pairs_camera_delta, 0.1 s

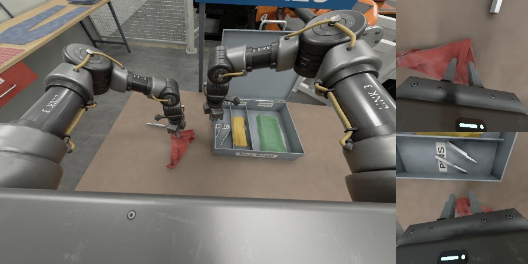R 69 -53 647, 1 53 85, 19 83 -52, 30. L -108 7 747, 0 53 85, 31 -81 51, 27. Base. Head 2 58. Camera 1492, 0 -53 -85

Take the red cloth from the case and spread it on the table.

R: position x=+0 y=+0 z=+0 | L: position x=+1 y=+6 z=+6 rotation rx=-0.2 ry=+0.2 rz=-0.1 | head pan=+0.1 tilt=+0.0
